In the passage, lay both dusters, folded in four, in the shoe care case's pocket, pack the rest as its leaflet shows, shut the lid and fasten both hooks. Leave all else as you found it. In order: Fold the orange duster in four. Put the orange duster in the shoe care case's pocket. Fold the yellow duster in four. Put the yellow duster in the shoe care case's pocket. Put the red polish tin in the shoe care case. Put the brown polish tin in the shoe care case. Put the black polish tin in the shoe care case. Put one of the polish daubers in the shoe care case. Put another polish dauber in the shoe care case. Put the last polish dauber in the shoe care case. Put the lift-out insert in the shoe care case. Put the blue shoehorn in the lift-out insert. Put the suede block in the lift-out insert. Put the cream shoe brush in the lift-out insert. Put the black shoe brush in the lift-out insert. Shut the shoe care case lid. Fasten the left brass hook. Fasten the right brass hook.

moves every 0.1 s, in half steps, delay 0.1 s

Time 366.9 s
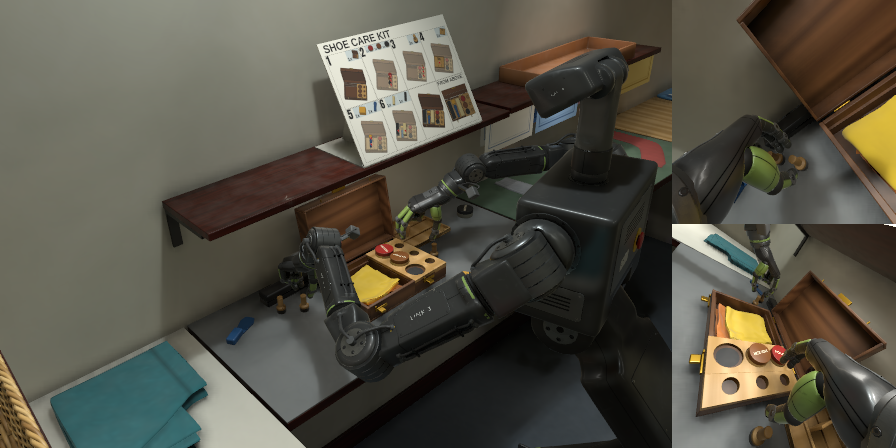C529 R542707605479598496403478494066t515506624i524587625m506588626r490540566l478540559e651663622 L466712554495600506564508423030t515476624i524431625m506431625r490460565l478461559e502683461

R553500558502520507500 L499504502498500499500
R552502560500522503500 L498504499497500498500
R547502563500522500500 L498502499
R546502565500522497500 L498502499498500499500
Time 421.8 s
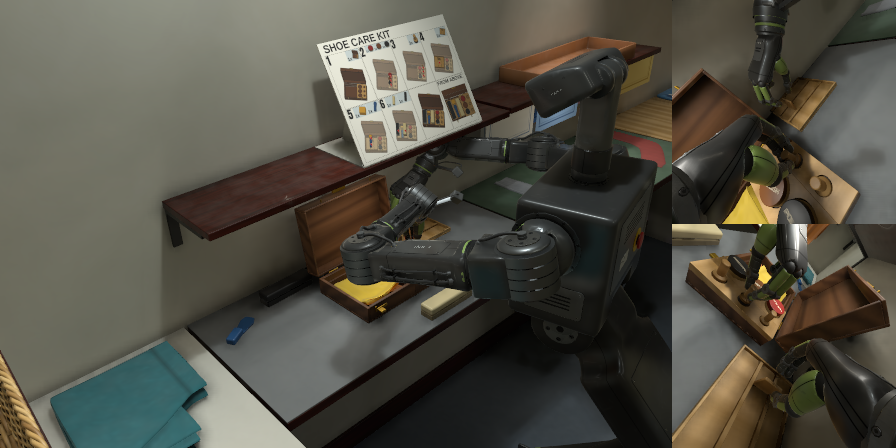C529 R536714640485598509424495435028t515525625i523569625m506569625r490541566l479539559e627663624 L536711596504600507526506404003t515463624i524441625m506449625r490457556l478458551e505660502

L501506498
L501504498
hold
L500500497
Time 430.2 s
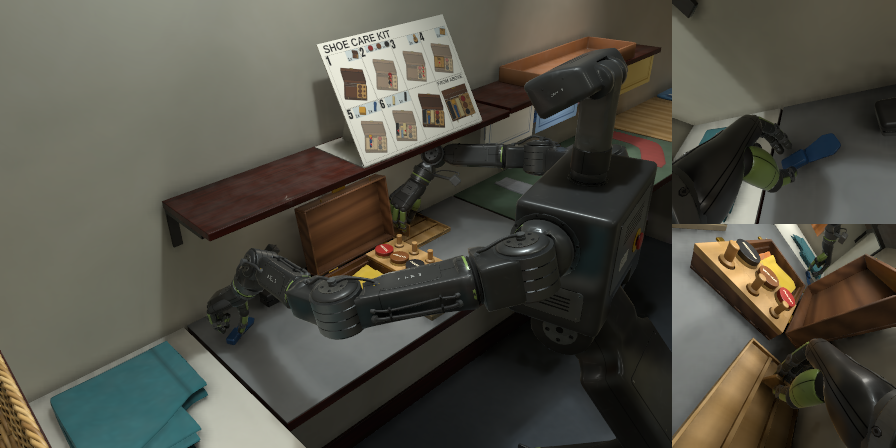C529 R536721640489599513424500435003t515536625i524554626m506554626r490540566l479539560e625665623 L425720529500600500596500471026t515473625i524433625m506432625r490460566l479461560e492658460

Rt505538479i496482491m498482489 L503496500
Rt505536480r500500497l501501497
Rr500500497l501500497
Ri500481491r500500497l500500498
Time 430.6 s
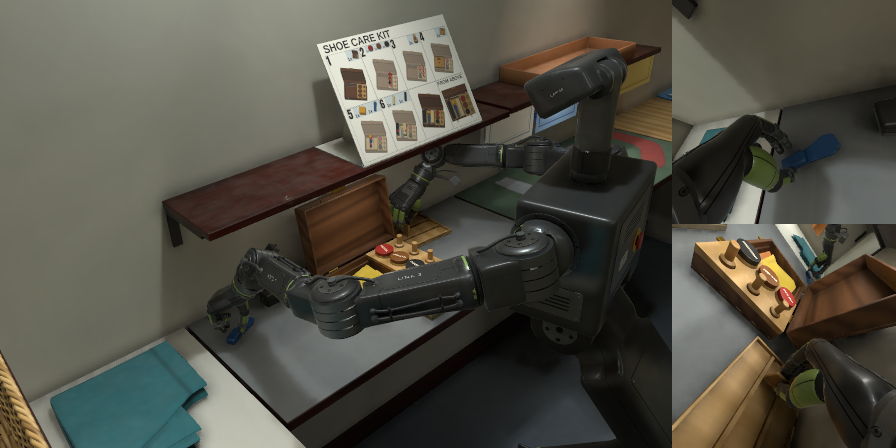C529 R536721640489599513424500435000t516540624i518555625m507553625r490540562l479539556e625665623 L425720530500600500596500471026t515473625i524433625m506432625r490460566l479461560e492658460

Rt504535481m498483490r500500497l500500498
hold
Ri493484493r500501497l500501498 L501498498
hold
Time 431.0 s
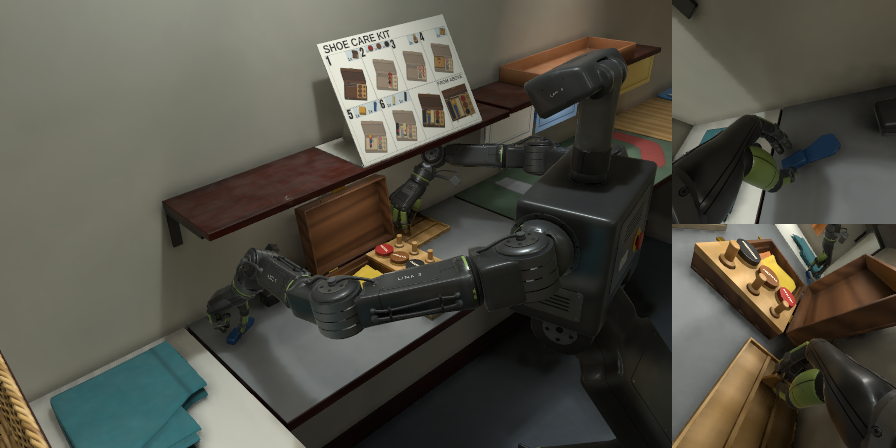C529 R536721640489599513424500435000t517539624i528553624m506554625r490540559l479540553e625665623 L425720530500600500596500471026t515473625i524433625m506432625r490460566l479461560e492658460

hold
Ri498481491r499501499l500501499
hold
hold
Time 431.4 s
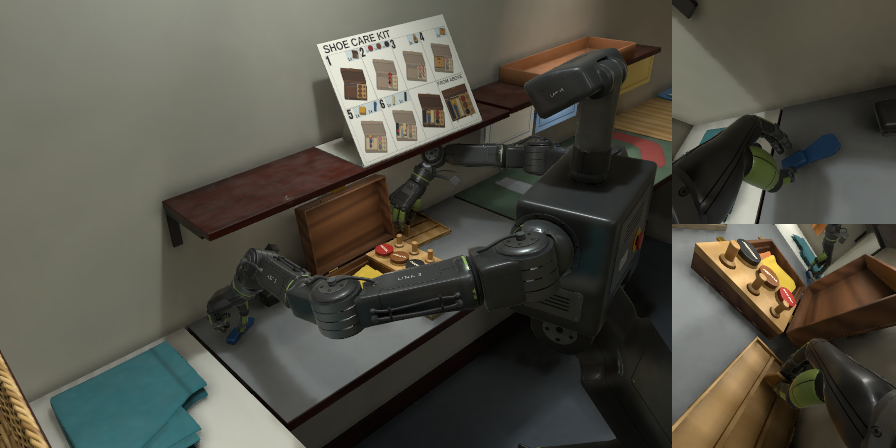C529 R536721640489599513424500435000t515540624i518555625m505553625r490541557l478541552e625665623 L425720530500600500596500471026t515473625i524433625m506432625r490460566l479461560e492658461

Rt504535481i501480490r500501499l500501499
hold
hold
Rt500536480i495483492r500501500
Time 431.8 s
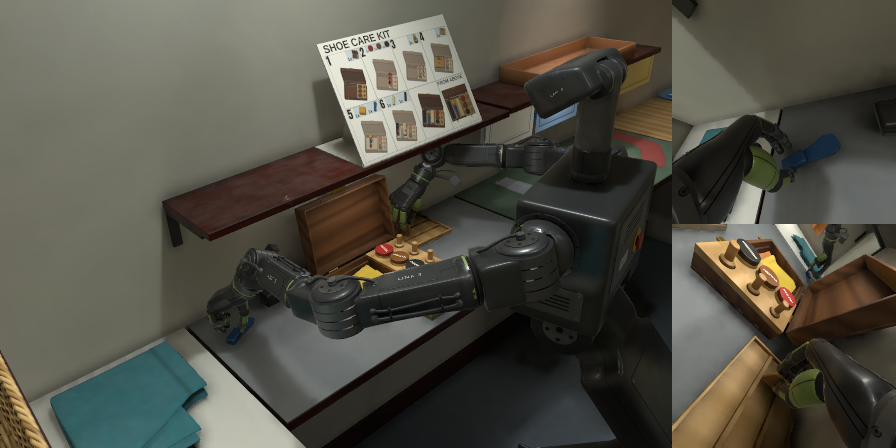C529 R536721640489599513424500435000t518539624i525554625m505553625r490542556l478542551e625665623 L425720530500600500596500471026t515473625i524433625m506432625r490460566l479461560e492658461

Ri494485492
R501496498
R501494498
R501490498t502535481i499481491
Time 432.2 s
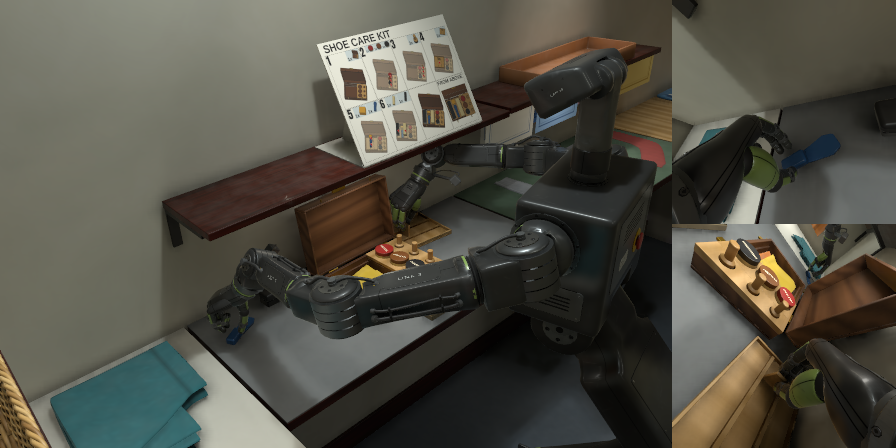C529 R536721640489599513424500435000t516540624i520555625m505553625r490543556l478542551e625665623 L425720530500600500596500471026t515473625i524433625m506432625r490460566l479461560e492658461

R502488497
R505486497t501534481i500480491
R505486497
R505488497
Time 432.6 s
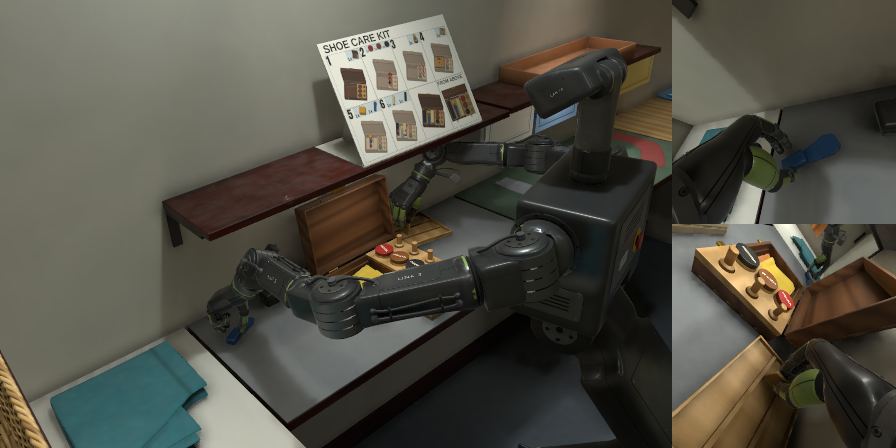C529 R537719640489599513424500435000t517539624i521555625m505552624r490543556l478542551e626664623 L425720530500600500596500471026t515473625i524433625m506432625r490460566l479461560e492658461

Rt499535481i498481491m500485491
hold
R501496498
Ri502478490
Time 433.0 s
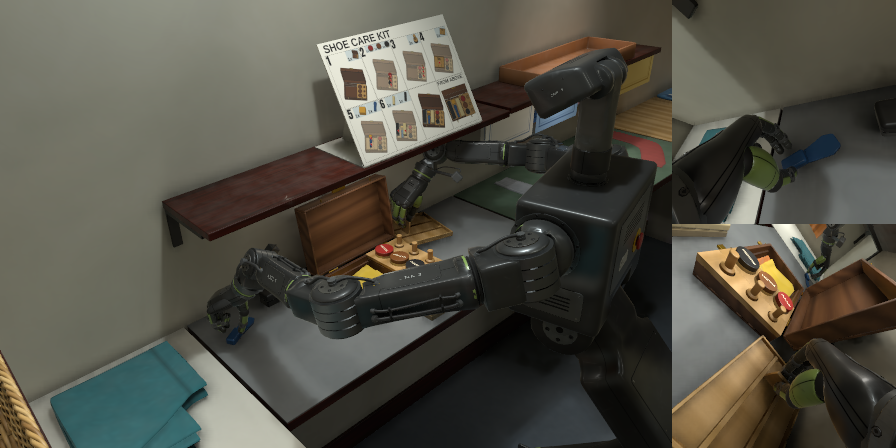C529 R537718640489599513424500434000t516540624i517555625m504552624r490543556l478542551e627664623 L425720530500600500596500471026t515473625i524433625m506432625r490460566l479461560e492658461

R504496498500502500500
R509498495501504498500
R522498489501506498500t498535481i499480491
R531498484500510500500
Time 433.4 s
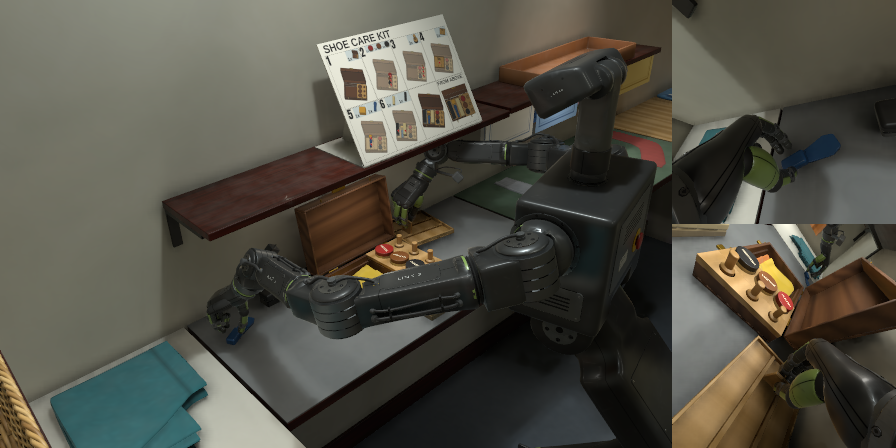C529 R538718639490599513423501436000t516539624i521554625m504552624r490543556l478542551e628664623 L425720530500600500596500471026t515473625i524433625m506432625r490460566l479461560e492658461

R537498483498514499500i498482491
R538496482498516499500i497484492
R535496482498518499500
R530496485498522499500
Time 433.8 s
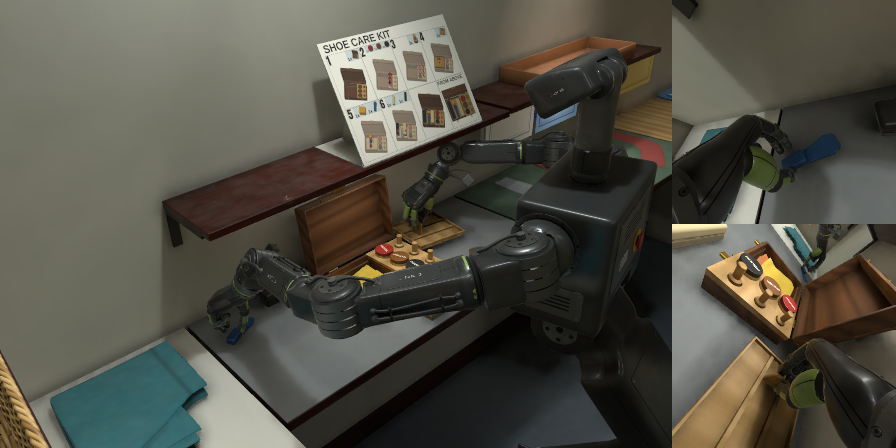C529 R546718636492599514417501445000t515539624i522554625m504553624r490543556l478542551e638663624 L425720530500600500596500471026t515473625i524433625m506432625r490460566l479461560e492658461

R524494486500524497500i498482491
R521494486501526498500
R521494486500526500500t498535480i497484492e531484499
R523494487500526500500t500536480i494490495m501483490e528482500
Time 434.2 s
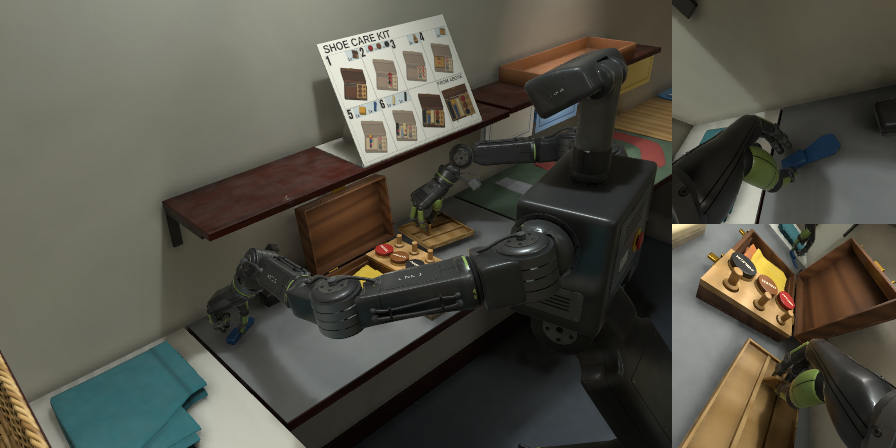C529 R551717633495599515408502462000t513538624i527551624m504555625r490543556l478542551e647660624 L425720530500600500596500471026t515473625i524433625m506432625r490460566l479461560e492658461

R522494489500526500500i494492497m501482490
R520494488500528500500i496489495
R520494488500528500500t504534481i497486493
R520494488500526500500
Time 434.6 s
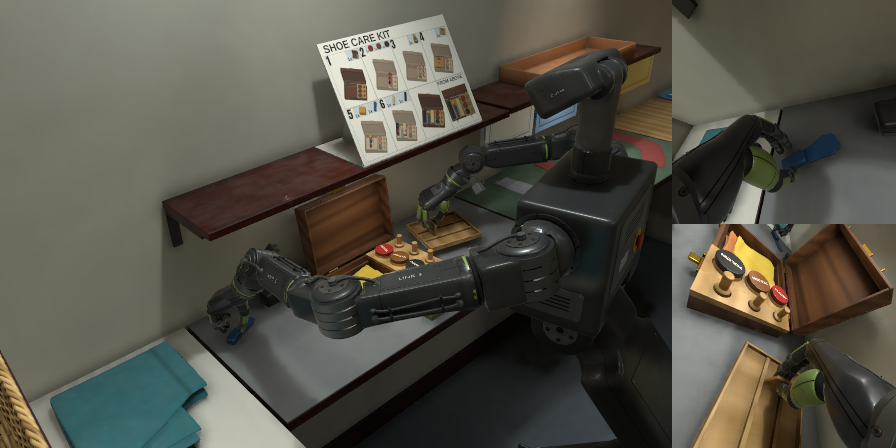C529 R555717631498599516402501482000t511540623i524552624m506555625r490543556l478542551e653657623 L425720530500600500596500471026t515473625i524433625m506432625r490460566l479461560e492658461

R520492488498526499500i496488495m498480489
R517490488498528499500t505535481i495491496
R514488488500528500500
R509484489500526500500t506535481i496489494m497480488
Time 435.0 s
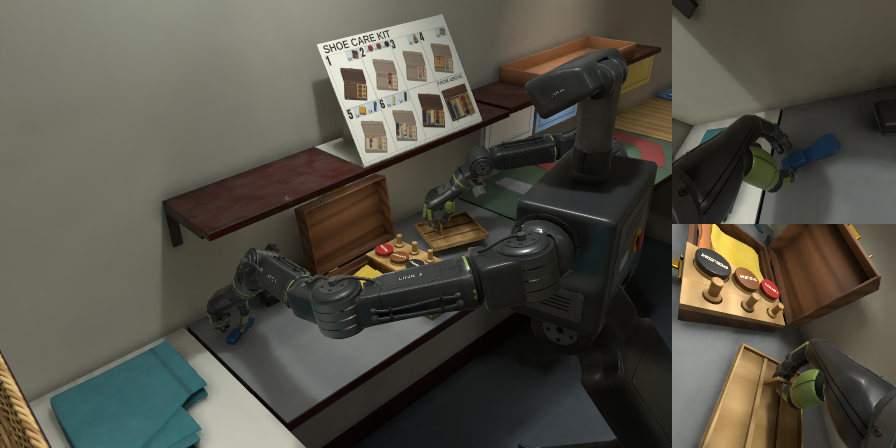C529 R559715629502599516400501502000t511540623i524552624m507555626r490543556l478542551e657656623 L425720530500600500596500471026t515473625i524433625m506432625r490460566l479461560e492658461

R506478489501526498500i497487494
R505476491501528498500
R503478490500528500500t508535482i496489495m497479488
R503478490500526500500
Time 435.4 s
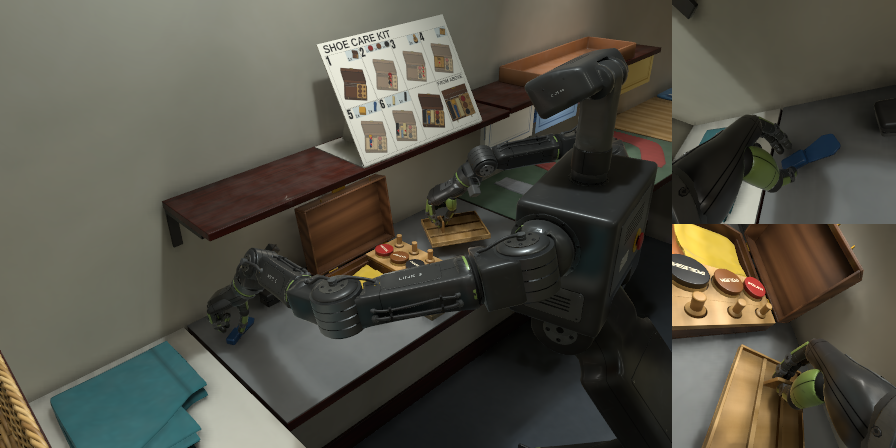C529 R561711627505599515403501523000t510539623i525551624m508556626r490543556l478542551e658656622 L425720530500600500596500471026t515473625i524433625m506432625r490460566l479461560e492658461

R502476491501526498500
R500474490501526498500t509535481i496488494
R497472488498526499500
R493468487498526499500
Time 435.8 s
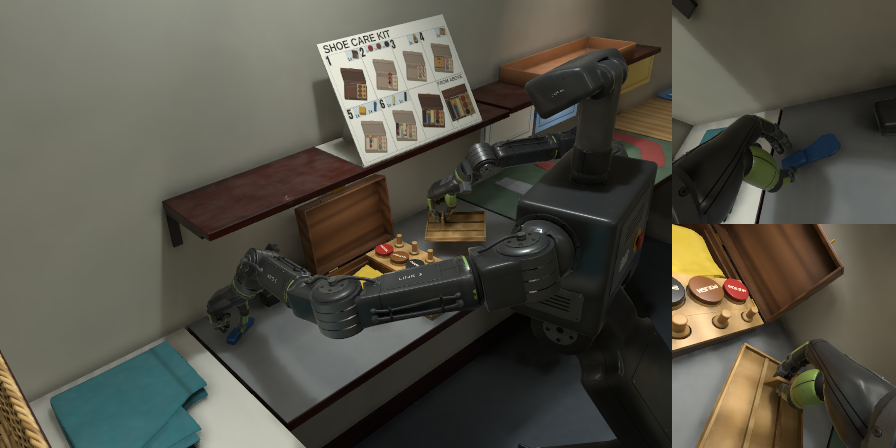C529 R561706625508599514409501542000t511539624i524552624m506555626r490543556l478542551e655656623 L425720530500600500596500471026t515473625i524433625m506432625r490460566l479461560e492658461

R486468486501524498500
R479472481501520498500t509535481i496486494
R483480483500514500500
R492490491
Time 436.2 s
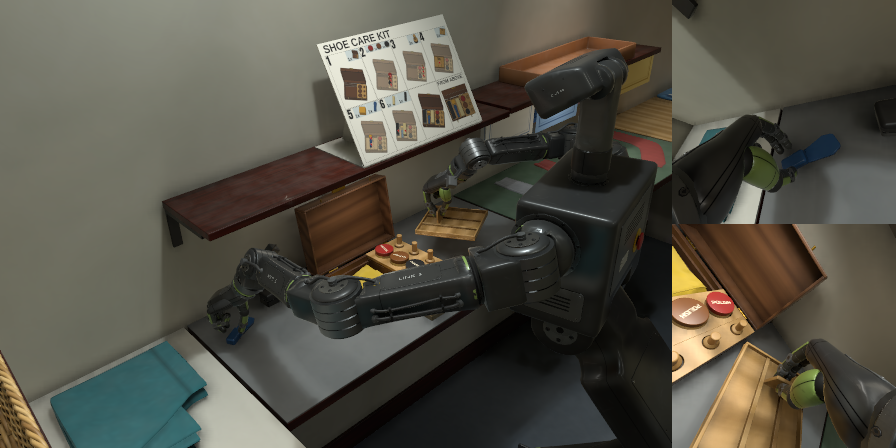C529 R557700622510599512418502557000t512539624i523553625m506555625r490543556l478542551e647657625 L425720530500600500596500471026t515473625i524433625m506432625r490460566l479461560e492658461

Rt509535481i497483492
hold
hold
R501496498500502500500t507532484i497485493m499484490
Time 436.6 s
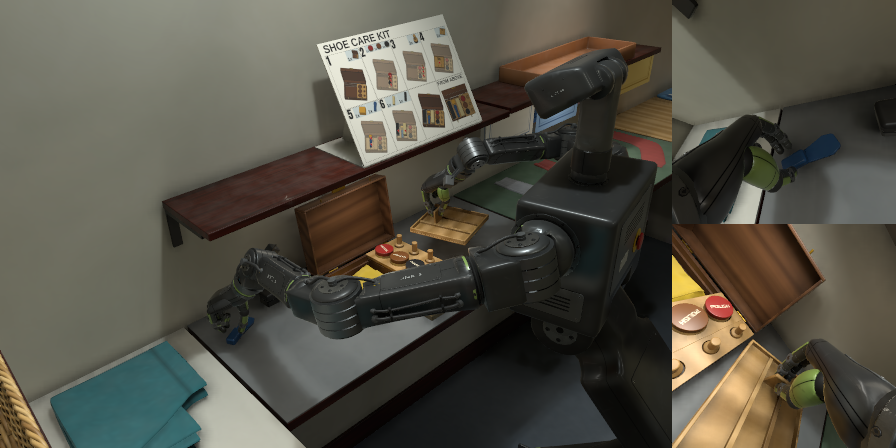C529 R557700621510599512419501558000t514539624i524554625m506554625r490543556l478542551e645658625 L425720530500600500596500471026t515473625i524433625m506432625r490460566l479461560e492658461

R500496497499506502500t507529486i497487494m499485491
R497496498499510504500t507527488i497488495m499486492
R497496498499512504500t506526488i496489495m501488493
R500494497499514504500t505525489i496489495m501489494
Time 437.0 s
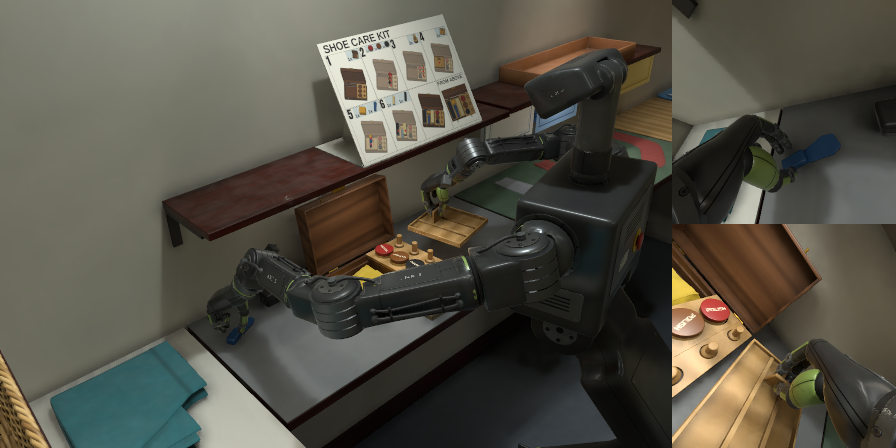C529 R556700621509599511422500563000t515538624i525554625m504553625r490543556l478542551e644658625 L425720530500600500596500471026t515473625i524433625m506432625r490460566l479461560e492658461

R500494497498516506500t504524489
R497494498498516506500t504523490e489498501
R497496498499514504500m500490495
R497496498500510503500t503522491m501491495
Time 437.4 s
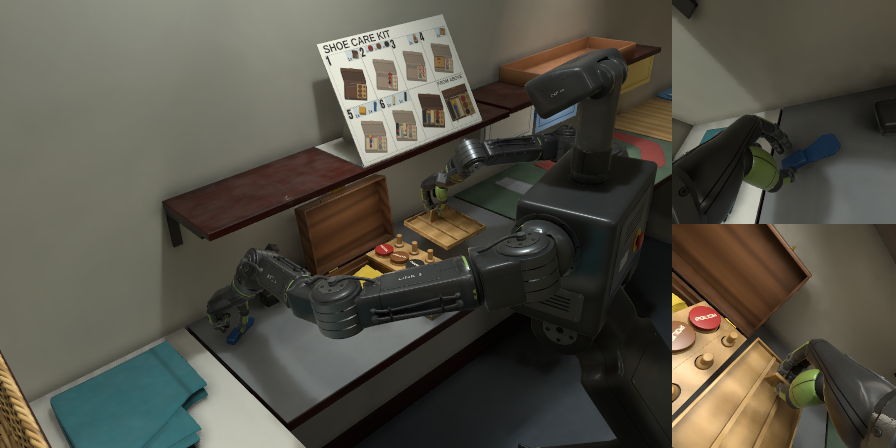C529 R555699621506599509430498571000t516539624i523555625m504553625r490543556l478542551e642659625 L425720530500600500596500471026t515473625i524433625m506432625r490460566l479461560e492658461

R500496497499508502500
hold
hold
hold
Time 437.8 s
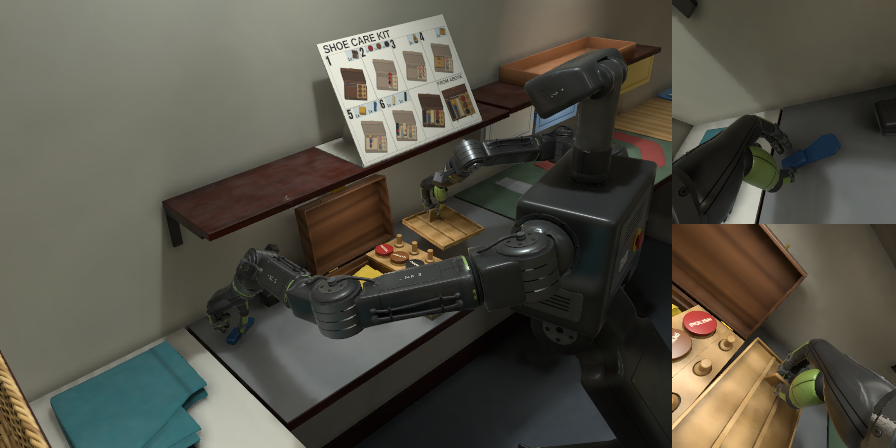C529 R555699620505600508433498575001t516538624i523555625m506553625r490543556l478542551e641659625 L425720530500600500596500471026t515473625i524433625m506432625r490460566l479461560e492658461

R498498493498498499500
R493496487495494496500
R485496478495492493500
R477496468493490492500
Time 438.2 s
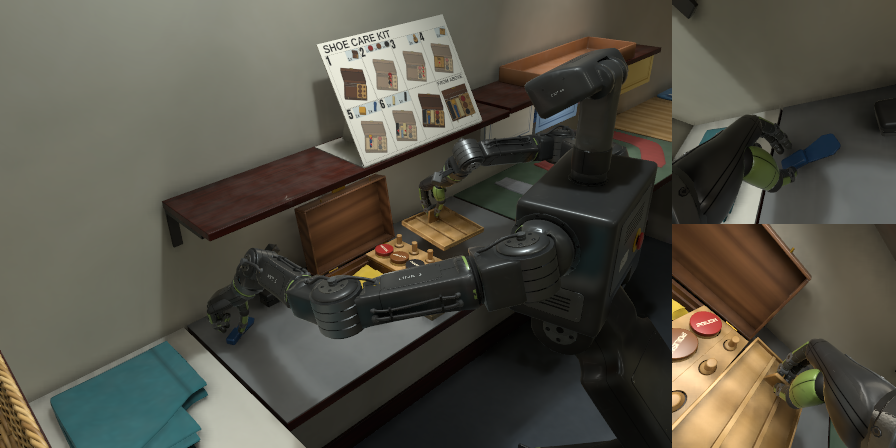C529 R553699619507600506431500573001t516538624i523555625m506553625r490543556l478542551e639659625 L425720530500600500596500471026t515473625i524433625m506432625r490460566l479461560e492658461

R468498459493492492500
R459498455494494495500
R452498451
R449498449
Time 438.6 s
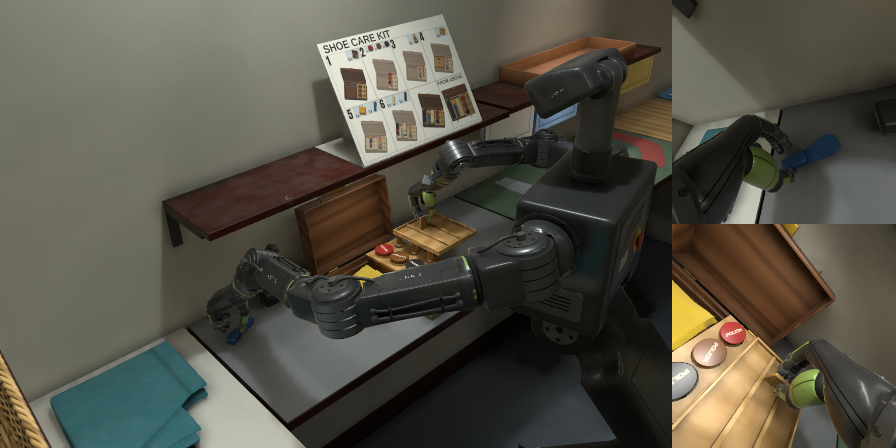C529 R545699610511599502428507569001t516538624i523555625m506553624r490543556l478542551e629661624 L425720530500600500596500471026t515473625i524433625m506432625r490460566l479461560e492658461

R447498448e424504483
R446498449500498500500e425500478
R446496449e426502474
R446498449e428504471
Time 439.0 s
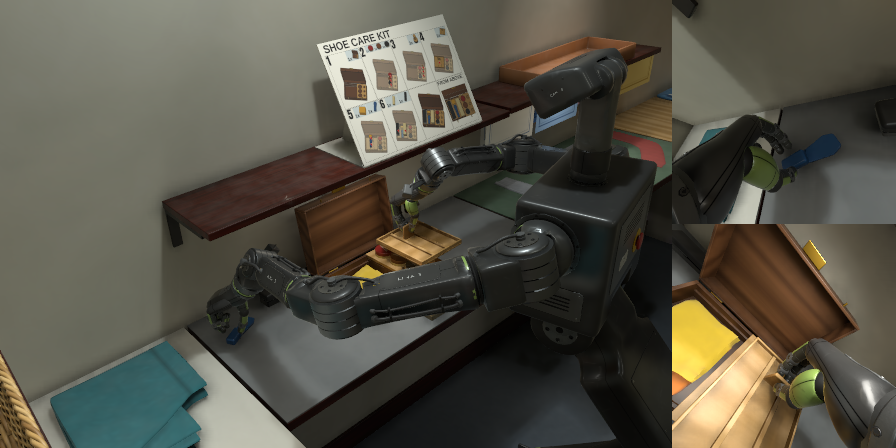C529 R533699598512599502427508568001t516538624i523555625m506553624r490543556l478542551e612662621 L425720530500600500596500471026t515473625i524433625m506432625r490460566l479461560e492658461

R448498450e431502468
R448498450t502522491i498489495m500492496
R446498449
R446498449
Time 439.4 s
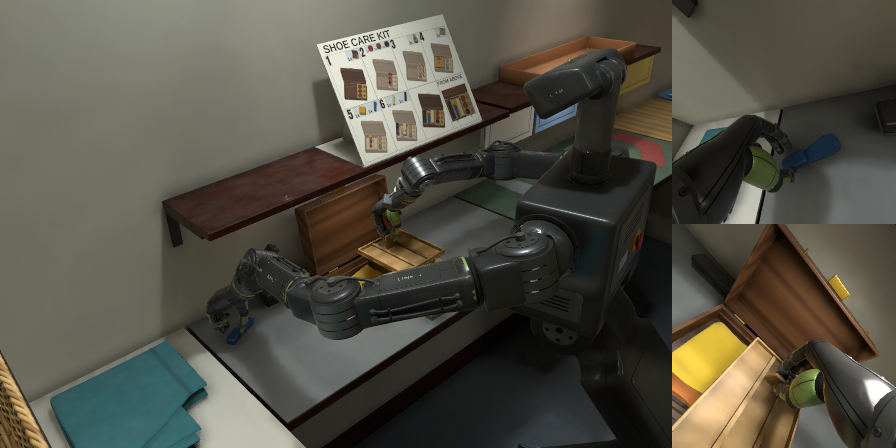C529 R520699587512599501427508568001t516538624i523555625m506553625r490543556l478542551e597663614 L425720529500600500596500471026t515473625i524433625m506432625r490460566l479461560e492658461

R449498452500498500500
R451502456
R458508463
R467514474
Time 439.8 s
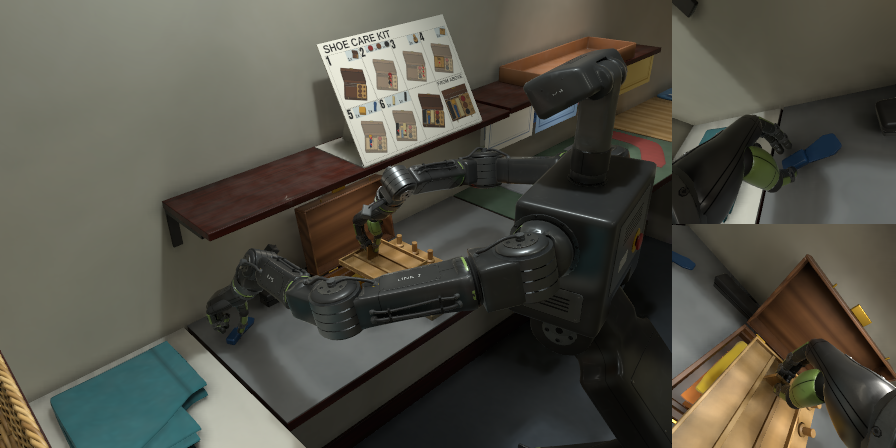C529 R508700577513599501426508567001t516538624i523554625m507553625r490543556l478542551e584663604 L425720529500600500596500471026t515473625i524433625m506432625r490460566l479461560e492658461

R474520487497500500500
R480522497e487502484
R486520504
R489514507
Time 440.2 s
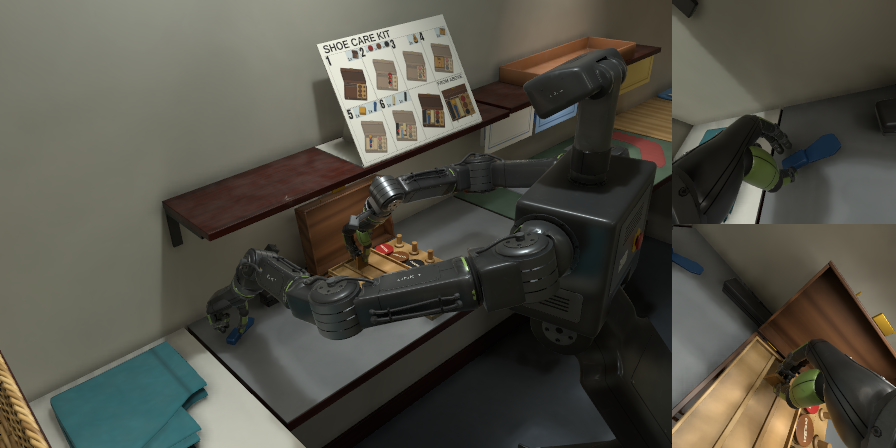C529 R502705575513599500427509567001t516538624i523554625m507553625r490543556l478542551e579664599 L425720530500600500596500471026t515473625i524433625m506432625r490460566l479461560e492658461

R491512511
R493508512
R497506510
R498502506
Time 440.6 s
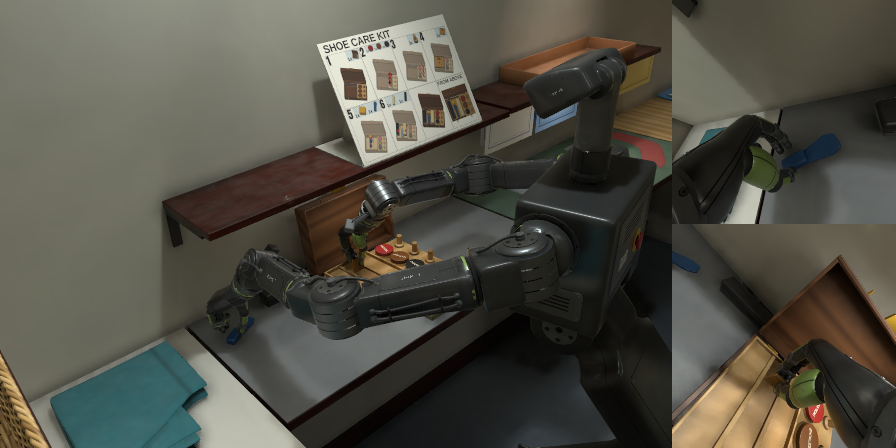C529 R500708577513599500426509567001t516538624i523554625m507553625r490543556l478542551e579664598 L425720529500600500596500471026t515473625i524433625m506432625r490460566l479461560e492658461

R500500503
hold
hold
hold
hold
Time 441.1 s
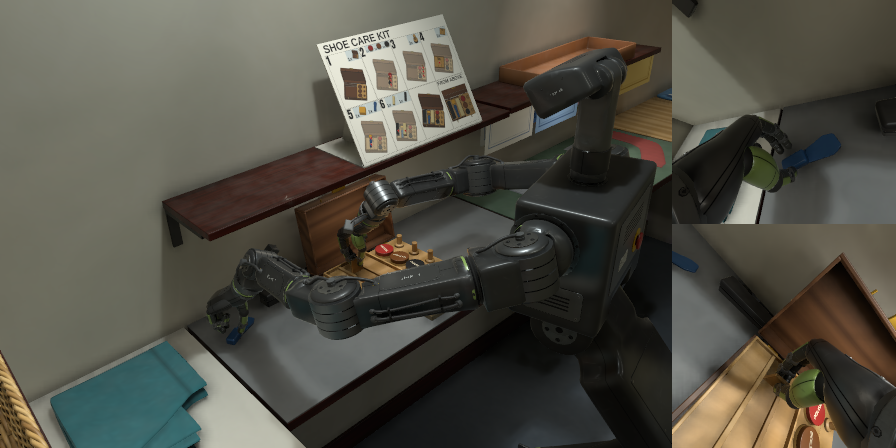C529 R499709577513599500426509567001t516538624i523554625m507553625r490543556l478542551e579665598 L425720529500600500596500471026t515473625i524433625m506432625r490460566l479461560e492658461

R504496501498500499500
R506496502
hold
hold
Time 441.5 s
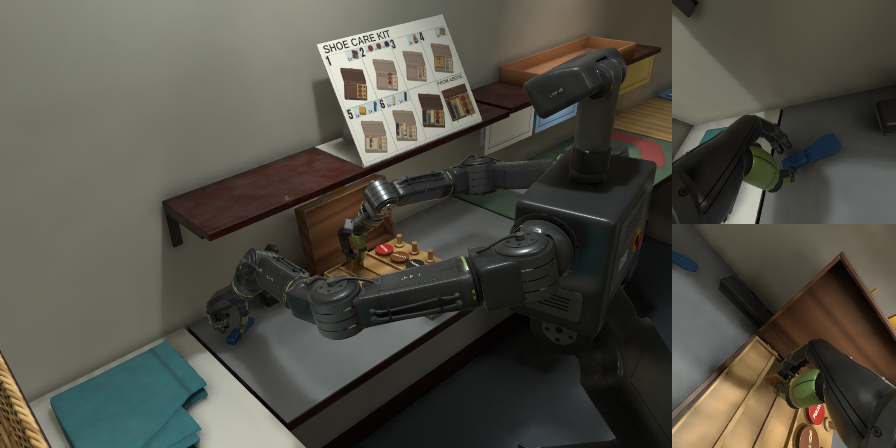C529 R500709577513599500427510567001t516538624i523554625m507553625r490543556l478542551e579665598 L425720529500600500596500471026t515473625i524433625m506432625r490460566l479461560e492658461

hold
R502498501501502498500
R502500501501504498500
R502502501501504498500
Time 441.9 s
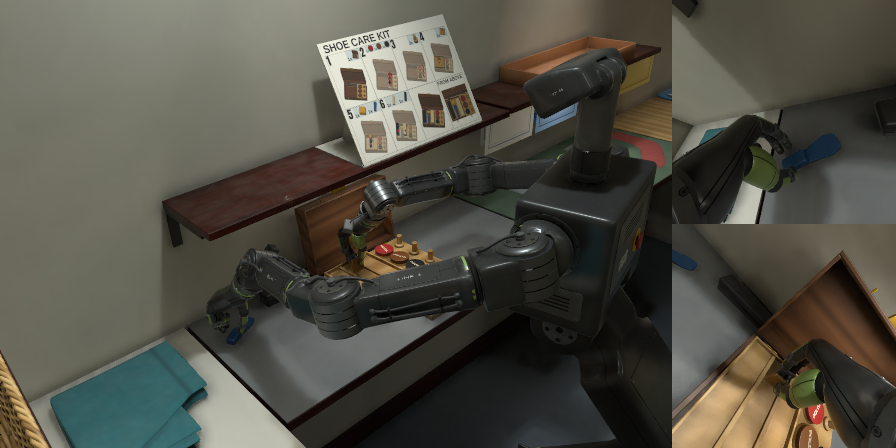C529 R500709578514599500427510568001t516538624i523554625m507553625r490543556l478542551e579665598 L425720529500600500596500471026t515473625i524433625m506432625r490460566l479461560e492658461

R503502502502506497500t501522491i498490497
R502500501502506497500
R502500501
hold
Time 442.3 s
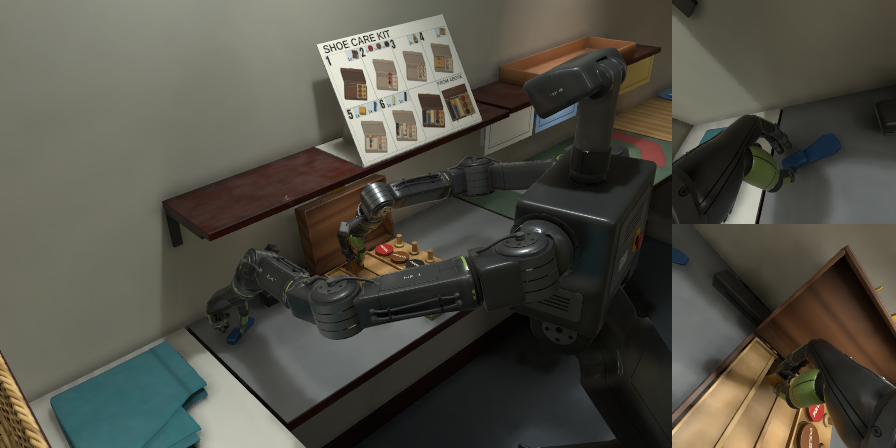C529 R500710578516599501430510571001t515538624i523555626m507553625r490543556l478542551e578665597 L425720529500600500596500471026t515473625i524433625m506432625r490460566l479461560e492658461

R504498501
hold
hold
R503498500500502500500
R502498497499502502500
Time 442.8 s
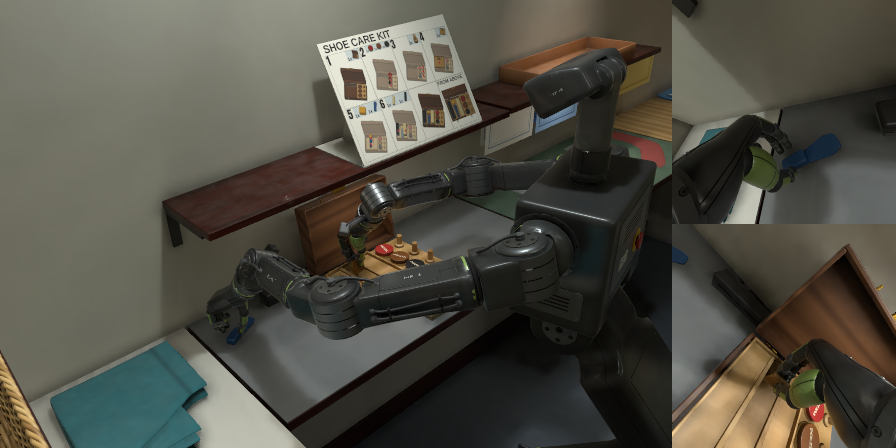C529 R500710578516599501430510571001t515538624i523554626m507553625r490543556l478542551e578665597 L425720529500600500596500471026t515473625i524433625m506432625r490460566l479461560e492658461

R502500497
R503500500
R503502502
R503504502
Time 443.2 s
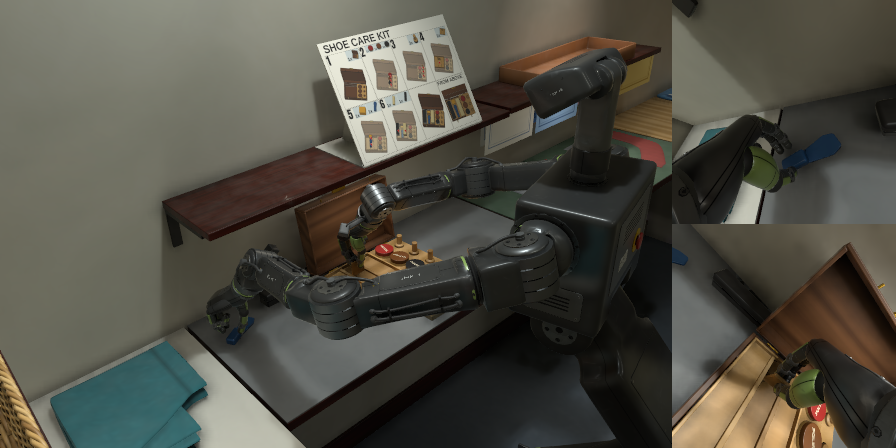C529 R500711578515599501431510571001t515538624i523554626m507553625r490543556l478542551e578665596 L425720529500600500596500471026t515473625i524433625m506432625r490460566l479461560e492658461

R503504500
R503504500
R503506500
R503506500
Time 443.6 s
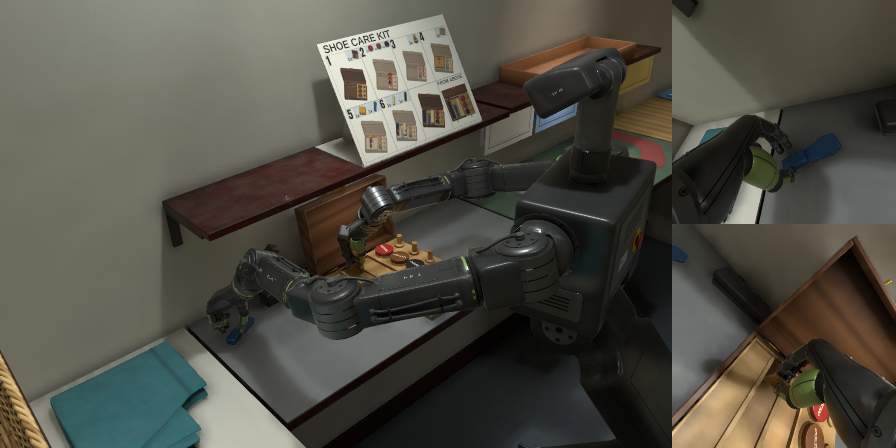C529 R500712578515599501431510571001t515538624i523554626m507553625r490543556l478542551e578666596 L425720529500600500596500471026t515473625i524433625m506432625r490460566l479461560e492658461

R503504500
R503502500
hold
hold
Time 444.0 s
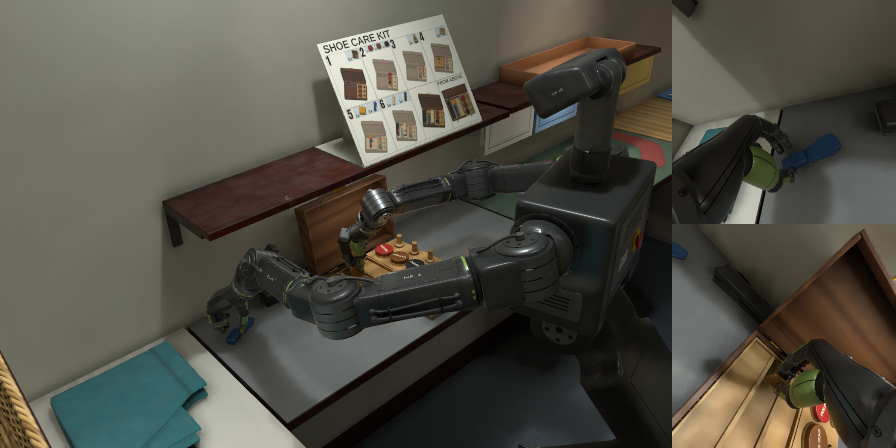C529 R500714578515599501431510571001t515538624i523554626m507553625r490543556l478542551e578667596 L425720529500600500596500471026t515473625i524433625m506432625r490460566l479461560e492658461

hold
R503498500
R503500500
R503502500
R504502501
R504502501
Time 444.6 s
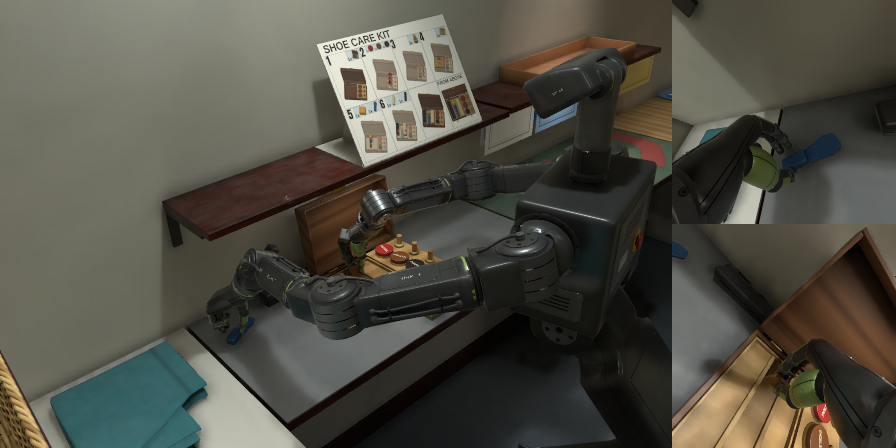C529 R500714578515599501431510571001t515538624i523554626m507553625r490543556l478542551e578667596 L425720529500600500596500471026t515473625i524433625m506432625r490460566l479461560e492658461

hold
R503504500
hold
Rt502523491i498490496m499493497
hold
Rt502517494i499492497m499494498
Rt500506498i499497499m500498499
Rt500499500i500501500m500501500
Rt500497500i500503500m501503500
R504502501t500496500i500505500m500505500
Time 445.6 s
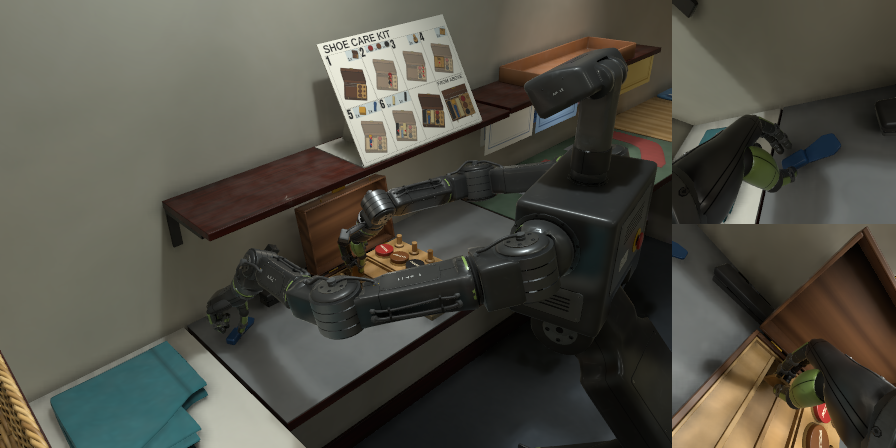C529 R500714578515599501431510571003t515536625i524555626m506554625r490543556l478542551e578667596 L425720529500600500596500471026t515473625i524433625m506432625r490460566l479461560e492658461

Rt500489500i500513500m500513500r500499502l500498504
Rt500492500i500510500m500511500r500498506l500499503
Ri500506500m500506501r500499504l501498506
Rl501500503
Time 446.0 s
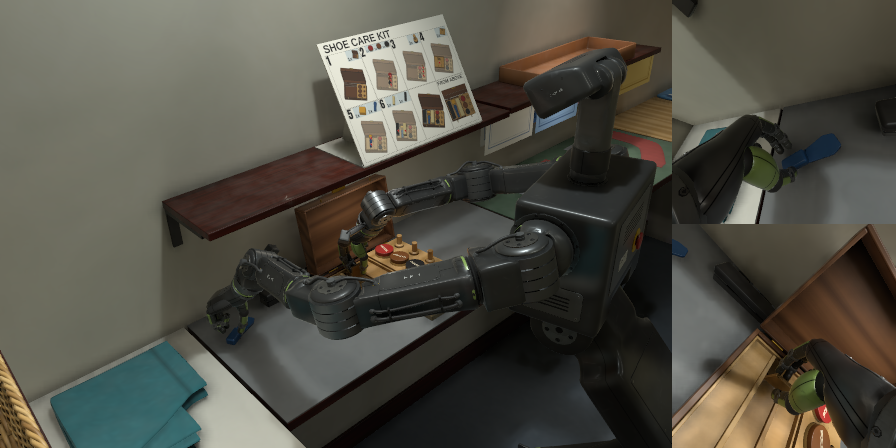C529 R500715578515599501431510571023t515528625i524566626m507565625r490541559l478541553e578667596 L425720529500600500596500471026t515473625i524433625m506432625r490460566l479461560e492658461

Ri500499500r500500502l500500503
Rl500500502
Rt500501500r500500502
R503496500r500500502
Rr500500502l500500501
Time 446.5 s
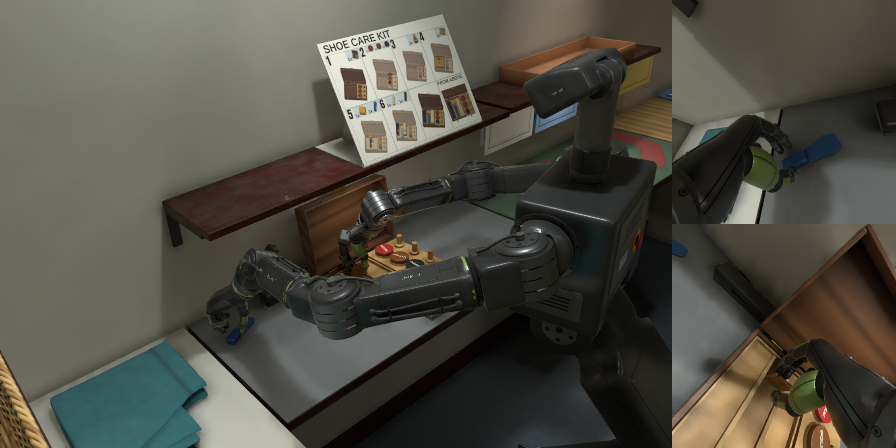C529 R500715578515599501431510571024t515527625i524566626m507566626r490541563l478540558e578667596 L425720529500600500596500471026t515473625i524433625m506432625r490460566l479461560e492658461

Rr500500502
R503496500
Rr500499501l501499501
R504494498502500504500r500499501
R505490497505500507500
R510482497508500509500
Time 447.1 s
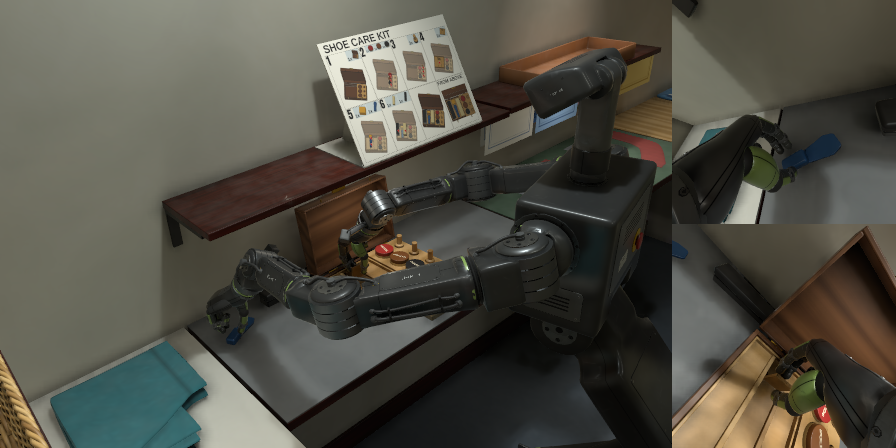C529 R500714577514599501431509571024t515527625i524566626m507566626r490540566l479539560e578667596 L425720529500600500596500471026t515473625i524433625m506432625r490460566l479461560e492658461

R514476501511496512500
R523472503513492513500e517490524
R532472505512488510500e523486532
R544472509509484505500
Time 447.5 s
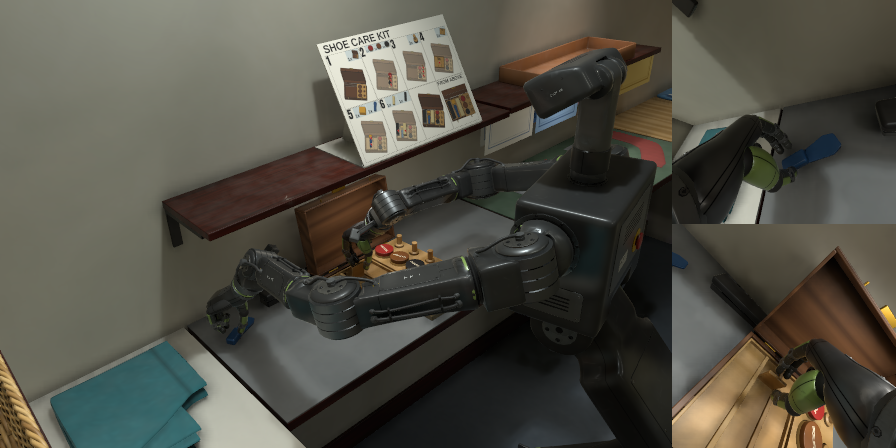C529 R502710578506599510428498570024t515527625i524566626m507566626r490540566l479539560e581666600 L425720529500600500596500471026t515473625i524433625m506432625r490460566l479461560e492658461

R554476515506480502500
R565482518503478500500
R571486521502478497500
R572488522501478496500
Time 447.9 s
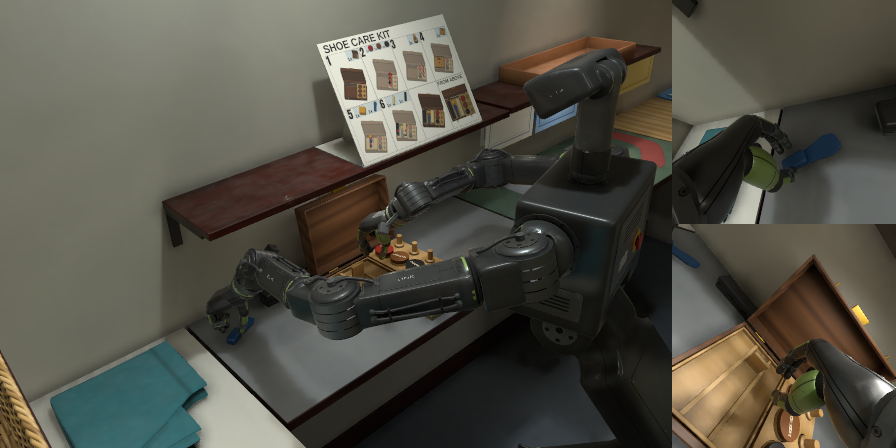C529 R513705581501599516419492558024t515527625i524566626m507566626r490540566l479539560e591664609 L425720529500600500596500471026t515473625i524433625m506432625r490460566l479461560e492658461

R572490522501476496500
R572492522499474494500
R571492523499474494500e582482538
R571494526499472494500e586474533
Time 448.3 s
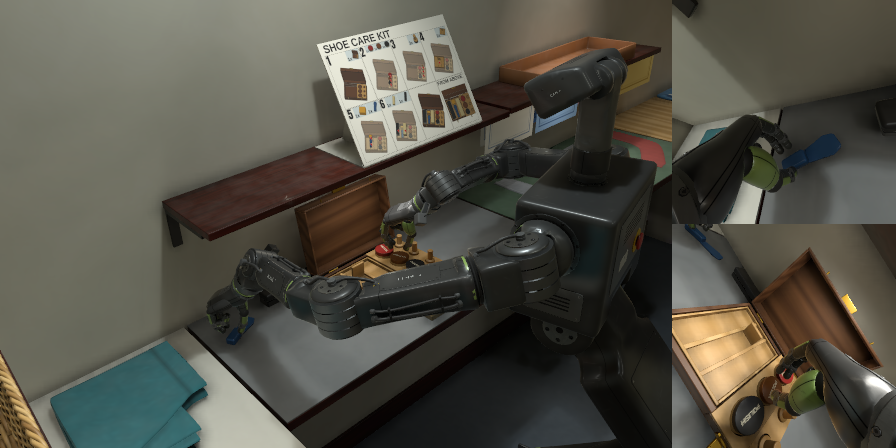C529 R528703586501599517410494542024t515527625i524566626m507566626r490540566l479539560e608663619 L425720529500600500596500471026t515473625i524433625m506432625r490460566l479461560e492658461

R570498525499472494500
R567498525498472493500
R561498523498474493500
R546498516499482494500
